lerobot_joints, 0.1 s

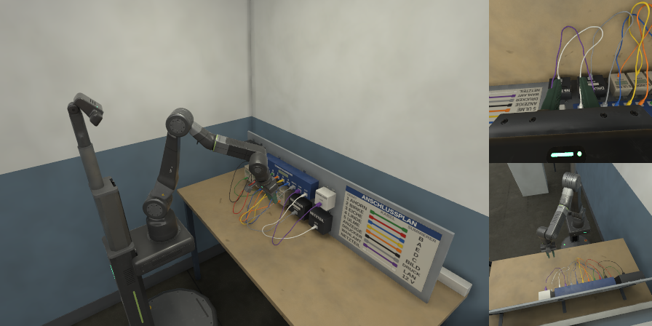R joints 36 28 79 15 55 -42, 496 -337 288, 37 0 -93, 2 100 0, 30. Torso joints 545. Base. Camera -244 -1195 1053, 50 74 -45, 82 -57 -3
{"j1.pos": 36.1, "j2.pos": 28.1, "j3.pos": 79.3, "j4.pos": 15.2, "j5.pos": 55.5, "j6.pos": -42.0, "grip.pos": 27, "t1.pos": 545.0, "forward.pos": 0.0, "left.pos": 0.0, "turn_left.pos": 0.0}

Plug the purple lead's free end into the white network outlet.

{"j1.pos": 35.9, "j2.pos": 28.2, "j3.pos": 79.2, "j4.pos": 15.1, "j5.pos": 55.4, "j6.pos": -41.8, "grip.pos": 27, "t1.pos": 545.0, "forward.pos": 0.0, "left.pos": 0.0, "turn_left.pos": 0.0}
